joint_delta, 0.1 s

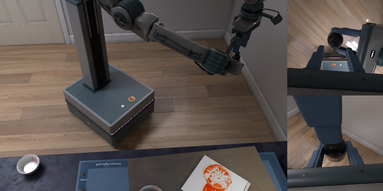R joints 59 -7 24 54 -78 -91, 794 28 154, 4 84 -55, 100 -5 0, 44. L joints 69 -17 31 -6 -100 -170, 795 30 238, 0 0 -100, -8 -100 0, 46. Torso joints 772. Camera 1050 -802 793, -46 52 -72, 75 66 -1

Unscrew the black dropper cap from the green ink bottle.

R495499511499497505490 L496499510498494499500
